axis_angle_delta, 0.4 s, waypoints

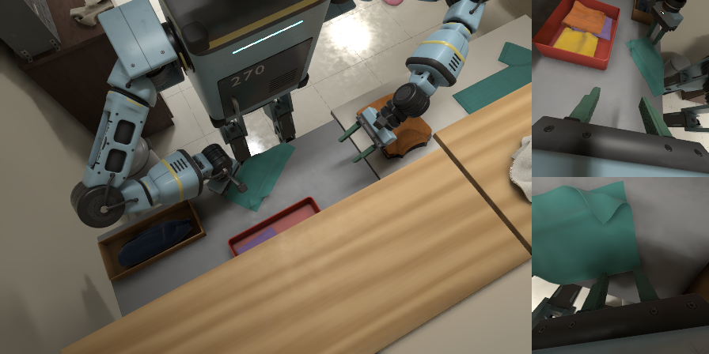R 191 -217 29, 0 0 -100, 57 -82 0, 41. L 318 147 164, -4 -74 -67, -100 1 4, 65. Base. Camera 610 -234 1045, -35 13 -93, 47 88 -6

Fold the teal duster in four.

right position: 0.0 0.0 -1.3
left position: 0.0 0.0 0.0
base: 0.0 0.0 0.0
